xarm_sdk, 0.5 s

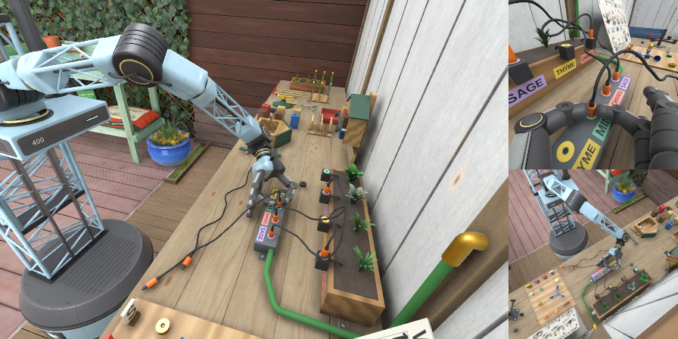R 937 90 56, 51 -77 -37, -84 -55 -2, 8, tips 0 -19 158, 30 95 177, 0 12 161, -30 95 176. Camera 1020 -504 586, -23 79 -56, 95 31 5
arm.set_servo_cartesian([937.5, 90.0, 56.4, -177.6, -68.0, -59.1])
arm.set_gripper_position(43)
arm.move_thumb(0.0, -18.7, 158.2)
arm.move_index(30.3, 95.0, 176.6)
arm.move_middle(0.0, 12.3, 160.7)
arm.move_ring(-30.3, 94.9, 176.5)

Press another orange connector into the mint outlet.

arm.set_servo_cartesian([936.7, 91.6, 57.0, -177.6, -67.8, -59.1])
arm.set_gripper_position(52)
arm.move_thumb(0.0, -19.7, 158.2)
arm.move_index(30.3, 94.9, 176.7)
arm.move_middle(0.0, 13.2, 160.7)
arm.move_ring(-30.3, 94.7, 176.6)
